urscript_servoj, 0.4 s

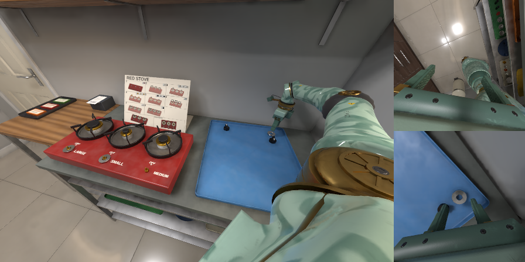R joints 91 87 -104 45 -101 90 -76, 289 -768 66, 0 0 -100, 9 -100 0, 53. L joints 158 73 -130 122 155 -121 86, 357 354 283, 0 0 -100, 0 -100 0, 110. Torso joints 333. Base. Head -41 40. Camera 133 -55 518, 58 -50 -64, -65 -76 0
servoj([1.5837, 1.5233, -1.8219, 0.7820, -1.7684, 1.5626, -1.3290]) # right
rq_move(133) # right
servoj([2.7582, 1.2755, -2.2763, 2.1282, 2.6967, -2.1146, 1.5030]) # left
rq_move(0) # left
set_torso([0.333])
set_base([0.000, 0.000, 0.0000])
set_head([-0.7085, 0.6970])

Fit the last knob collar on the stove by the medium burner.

servoj([1.4385, 1.4594, -1.8626, 0.7128, -1.5645, 1.4144, -1.3096]) # right
servoj([2.7594, 1.2765, -2.2765, 2.1291, 2.6974, -2.1157, 1.5039]) # left
set_base([0.000, 0.000, 0.0001])
